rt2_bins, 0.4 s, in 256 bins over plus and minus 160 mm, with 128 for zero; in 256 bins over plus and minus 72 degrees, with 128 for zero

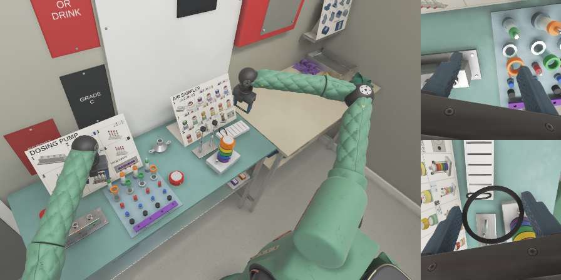R 737 -413 265, 3 -14 -99, -98 -19 -1, 75. L 817 352 172, -1 -1 -100, -35 -94 1, 70. Base. Camera 130 460 1152, 44 -49 -75, -64 -76 12

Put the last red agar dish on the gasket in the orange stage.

0 107 168 146 101 123 137 89 145 198 110 128 128 115 92 128 128 128
